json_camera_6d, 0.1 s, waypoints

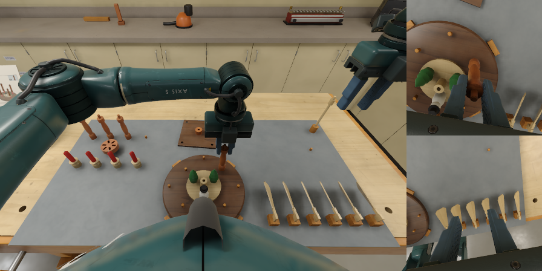R 333 -71 381, 0 68 73, 100 0 0, 36. L 59 39 485, 0 68 73, 100 0 0, 20. Base. Head 0 47. Camera 522, 0 -68 -73
{"right": {"position": [0.333, -0.071, 0.381], "rotation": [0.006, -0.733, 0.680, 1.000, 0.005, -0.004], "gripper": 0.036}, "left": {"position": [0.059, 0.039, 0.485], "rotation": [0.004, -0.733, 0.681, 1.000, 0.002, -0.004], "gripper": 0.020}, "base": [0.000, 0.000, 0.000], "head": [-0.001, 0.821]}

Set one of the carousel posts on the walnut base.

{"right": {"position": [0.333, -0.071, 0.381], "rotation": [0.006, -0.733, 0.680, 1.000, 0.005, -0.004], "gripper": 0.036}, "left": {"position": [0.059, 0.048, 0.494], "rotation": [0.002, -0.727, 0.686, 1.000, -0.001, -0.005], "gripper": 0.000}, "base": [0.000, 0.000, 0.000], "head": [0.005, 0.820]}
